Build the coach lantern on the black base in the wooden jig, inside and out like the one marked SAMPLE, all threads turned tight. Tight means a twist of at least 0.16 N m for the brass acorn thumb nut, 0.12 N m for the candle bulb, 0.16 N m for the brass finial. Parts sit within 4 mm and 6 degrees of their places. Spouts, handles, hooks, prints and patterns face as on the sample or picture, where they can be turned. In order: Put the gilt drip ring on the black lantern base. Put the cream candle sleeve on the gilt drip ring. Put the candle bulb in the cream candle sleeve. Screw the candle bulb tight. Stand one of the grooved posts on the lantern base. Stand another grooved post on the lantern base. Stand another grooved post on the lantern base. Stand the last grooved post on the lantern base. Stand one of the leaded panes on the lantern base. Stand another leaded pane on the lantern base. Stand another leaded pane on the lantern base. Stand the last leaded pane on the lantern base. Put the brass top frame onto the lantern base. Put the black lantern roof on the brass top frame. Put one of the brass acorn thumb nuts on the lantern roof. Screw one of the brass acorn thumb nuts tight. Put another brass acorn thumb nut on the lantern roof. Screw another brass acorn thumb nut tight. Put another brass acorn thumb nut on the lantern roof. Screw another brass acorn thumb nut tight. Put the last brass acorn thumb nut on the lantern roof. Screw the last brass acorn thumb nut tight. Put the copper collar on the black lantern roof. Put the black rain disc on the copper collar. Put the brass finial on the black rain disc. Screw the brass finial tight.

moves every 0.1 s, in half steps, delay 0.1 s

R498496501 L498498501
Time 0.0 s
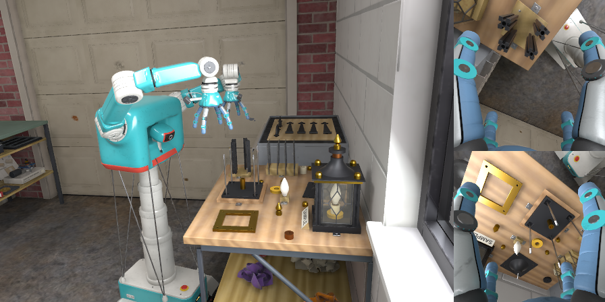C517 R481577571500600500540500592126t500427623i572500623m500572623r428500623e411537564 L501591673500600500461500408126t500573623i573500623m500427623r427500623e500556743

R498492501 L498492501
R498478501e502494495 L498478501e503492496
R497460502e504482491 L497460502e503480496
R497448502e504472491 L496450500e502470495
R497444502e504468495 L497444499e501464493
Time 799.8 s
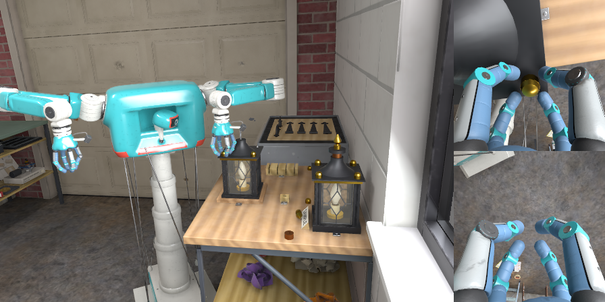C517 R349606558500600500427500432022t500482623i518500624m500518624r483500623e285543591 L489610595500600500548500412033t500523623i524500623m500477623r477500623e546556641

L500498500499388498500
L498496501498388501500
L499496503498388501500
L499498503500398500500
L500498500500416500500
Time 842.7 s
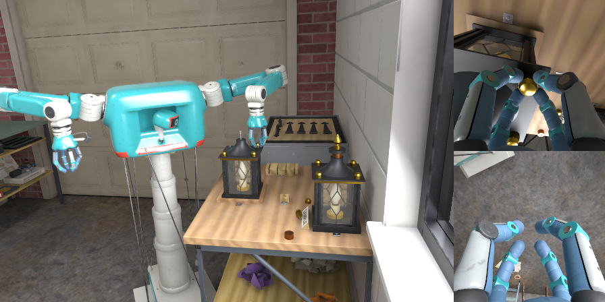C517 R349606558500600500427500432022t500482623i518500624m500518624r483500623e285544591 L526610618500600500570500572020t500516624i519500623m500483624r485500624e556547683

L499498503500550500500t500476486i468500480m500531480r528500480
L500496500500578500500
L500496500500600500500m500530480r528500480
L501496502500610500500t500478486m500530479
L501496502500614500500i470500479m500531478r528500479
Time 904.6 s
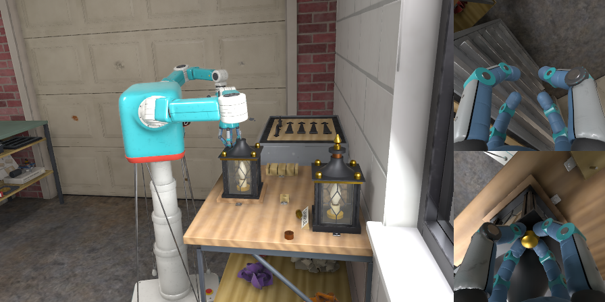C517 R497611624499600500597501476015t500486623i515500623m500514623r486500622e501557552 L487603753500600501400500507033t500523623i523500623m500477623r477500623e430548798

R500496500500612500500
R500494500502614499500
R500494500500614500500
R500496500500614500500e499486498
R500496500500614500500
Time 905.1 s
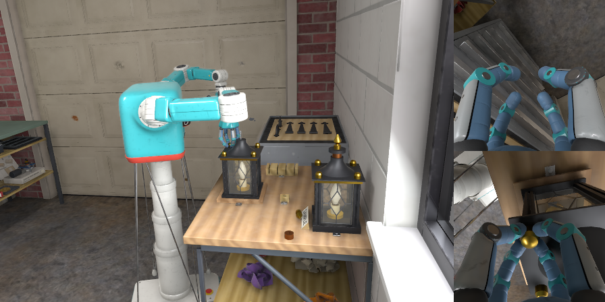C517 R497611624500600500529500404015t500486623i515500623m500514623r486500622e501557552 L487603753500600501400500507033t500523623i523500623m500477623r477500623e430548798

R502494499500614500500
R502494499500612500500t500526482i465500473m501465472r532500474
R502494499500612500500t500526481i464500471m501464471r533500472
R499494498500614500500t500528480i463500469m501462469r535500470
R499494498500614500500m501462469
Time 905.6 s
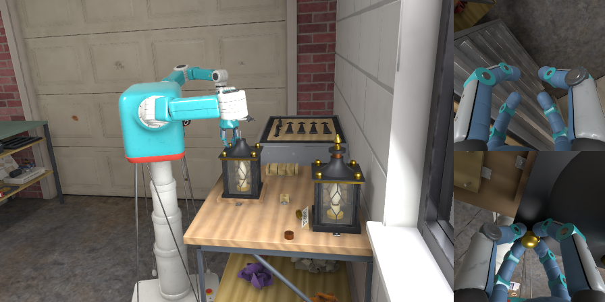C517 R497611624500600500432500427015t500486623i514500623m500514623r486500622e501555552 L487603753500600501400500507033t500523623i523500623m500477623r477500623e430548798

R499494498500614500500m501462469
R499494498500614500500
R499496498500614500500e498484501
R499496498500608500500
R499494498500592500500
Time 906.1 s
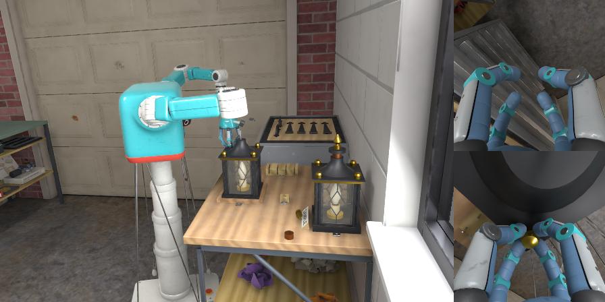C517 R497611624500600500402500522015t500486623i515500623m500515623r486500622e501553552 L487603753500600501400500507033t500523623i523500623m500477623r477500623e430547798

R499496498500558500500
hold
Rt500525481i461500467m501460466r532500472
hold
R493496498t500519488i468500478m501467477r526500481
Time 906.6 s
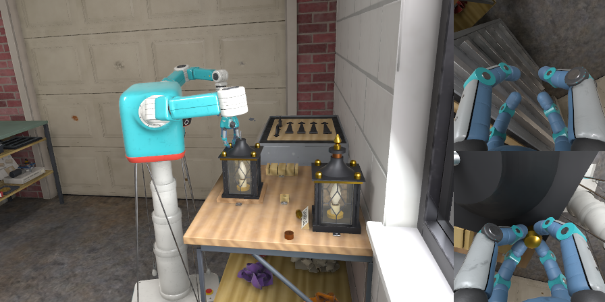C517 R498611624500600500421500561014t500488622i516500623m500516624r488500621e501552552 L487603753500600501400500507033t500523623i523500623m500477623r477500623e430547798

R493496498500500500500t500507497i487500495m500487495r510500495
R493496498500498500500t500499500i501500500m500501500r499500500
R493496498500496500500t500498500i502500500m500502500r498500500
R494498499500494500500t500497499i503500499m500502499r498500499
R494498499500482500500t500497499i503500499m500503499r497500499
R494498499500466500500t500492500i506500499m500506499r492500500
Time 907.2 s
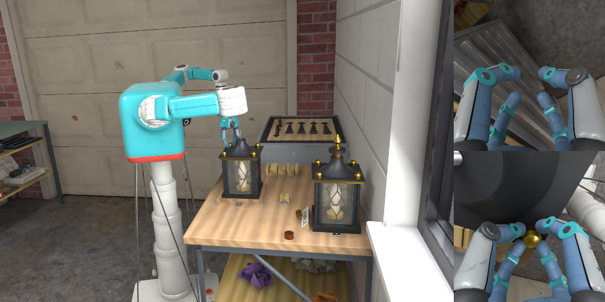C517 R498611624500600500419500559021t500485623i519500624m500519625r485500622e501552552 L487603753500600501400500507033t500523623i523500623m500477623r477500623e430547798

R497498500500434500500i504500500m500505499r491500501
R497498500500404500500t500495501m500503499
R500498500500390500500r498500501
R500498500500386500500
R497498500499388498500m500499500
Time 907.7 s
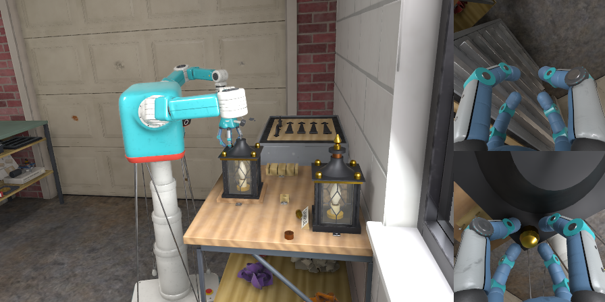C517 R497611624500600500400500496033t500477623i523500623m500524623r476500623e501553552 L487603753500600501400500507033t500523623i523500623m500477623r477500623e430547798

R497498500499388498500e501502502
R498496501500386500500
R500496500500390500500
R499498498500414500500
R499498498500442500500
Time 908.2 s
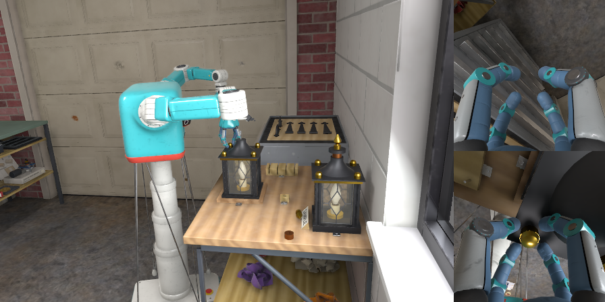C517 R497611624500600500452500412033t500477623i523500623m500523623r477500623e501555552 L487603753500600501400500507033t500523623i523500623m500477623r477500623e430547798

R497498500500470500500
hold
hold
hold
R500498500500502500500t500505500i495500500m500495500r505500500
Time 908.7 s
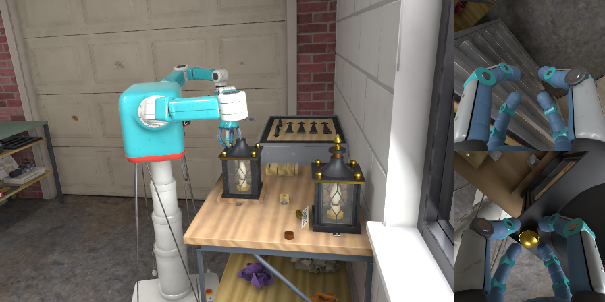C517 R497611624500600500477500403033t500477623i523500623m500523623r477500623e501556552 L487603753500600501400500507033t500523623i523500623m500477623r477500623e430547798

R500498500500504500500
R497498500500504500500t500505500i494500500r505500500
R497496500500504500500t500505500i494500500m500495500r505500500
R499496498500504500500t500505500i494500500m500495500r505500500
R500498500500504500500t500505500i494500500m500495500r505500500
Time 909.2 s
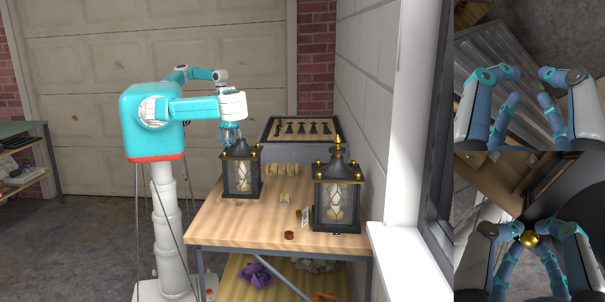C517 R497611624500600500474500403021t500483623i517500624m500517623r483500623e501556552 L487603753500600501400500507033t500523623i523500623m500477623r477500623e430547798

R500498500500504500500t500500499i494500500m500495500r501500500
R499498498500510500500t500507496i490500495m500491495r510500495
R499498498500538500500t500518489i475500483m500476484r525500484
R498498501500568500500t500523487i471500478m500471479r531500479
R498496501500584500500t500523486i470500477m500471479r531500478e500490503
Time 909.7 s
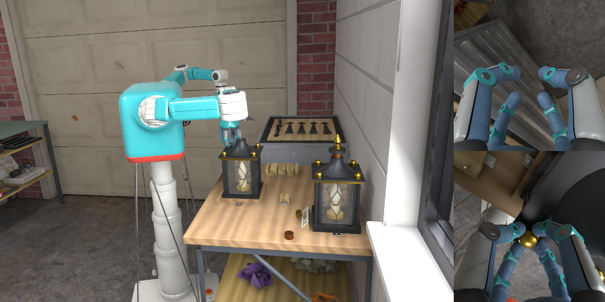C517 R497611624499600500456500410016t500485623i514500623m500514623r484500623e501556552 L487603753500600501400500507033t500523623i523500623m500477623r477500623e430547798

R497496500502582499500t500524484i467500474m500468475r534500474
R496496501500554500500t500526481i465500470m500465471r538500469
R495496504500520500500t500526481m500464469r541500465
Ri468500472r540500467
Rm499464470
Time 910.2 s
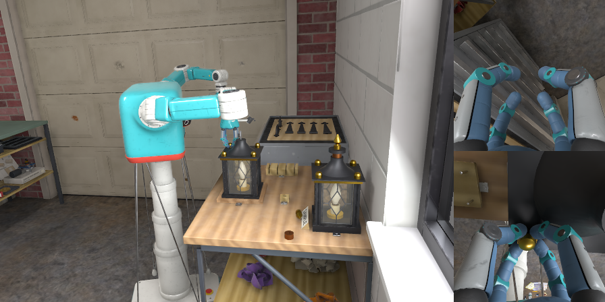C517 R498611623500600500420500440014t500487622i510500622m500514622r482500623e501554552 L487603753500600501400500507033t500523623i523500623m500477623r477500623e430548798

Rt500520487i475500481m499471479r533500477
R494494505t500507497i490500495m500489495r513500495
Rt500499500i501500500m500501500r500500501
Rt500498500i502500500m500502500r499500500
Rt500497499i503500499m500503499r498500499
Rt500497499i502500499m500503499r496500499
Rt500488500i513500500m500511500r491500500
